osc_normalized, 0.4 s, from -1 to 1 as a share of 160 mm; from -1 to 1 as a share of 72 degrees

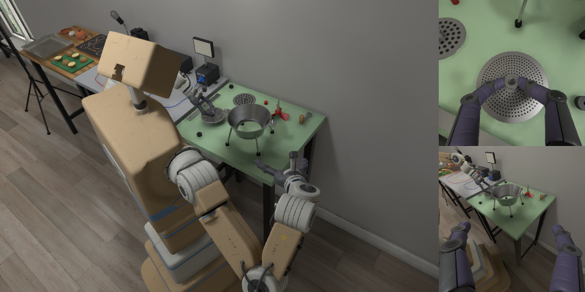R 301 -301 296, 44 80 -41, 84 -53 -12, 126, tips 0 -74 146, 0 74 147. L 430 328 46, 41 -47 -78, -75 -66 0, 15, tips 0 16 145, 0 -16 146. Base. Camera -178 -775 1046, 35 62 -70, 81 -58 -10

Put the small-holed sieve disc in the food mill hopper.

[0.000, 0.000, 0.000, 0.000, 0.000, 0.000, -1.00, 0.000, 0.000, 0.000, 0.000, 0.000, 0.000, 0.026, -0.114, 0.512, 0.001, -0.001, -0.125, 1.00, 0.000, 0.000, 0.000, 0.000, 0.000, 0.000, 0.000, 0.000, 0.000]
